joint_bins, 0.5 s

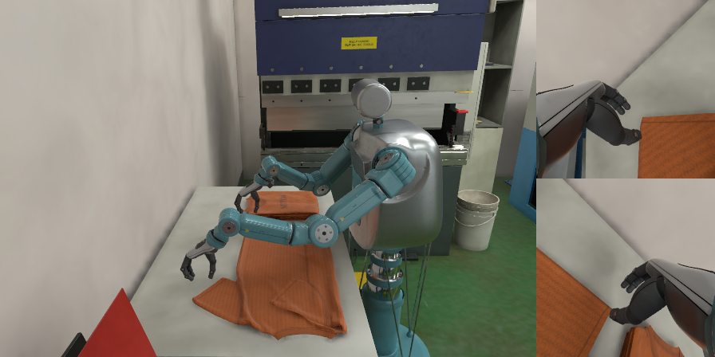R joints 40 9 -26 98 6 -91 28, 569 -138 99, 0 0 -100, 100 -2 0, 46, tips 15 16 124, 21 77 126, 4 77 126. L joints 58 18 -6 56 21 -69 -7, 684 348 99, 0 0 -100, -100 2 0, 44, tips 15 -17 124, 21 -76 125, 4 -76 126. Torso joints 305. Base. Camera 423 1410 811, 3 -94 -34, -100 -3 -3

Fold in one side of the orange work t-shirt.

129 123 135 143 121 117 122 122 128 128 128 128 128 128 128 128 128 125 132 130 153 130 114 133 117 128 128 128 128 128 128 128 128 128 93 128 128 128
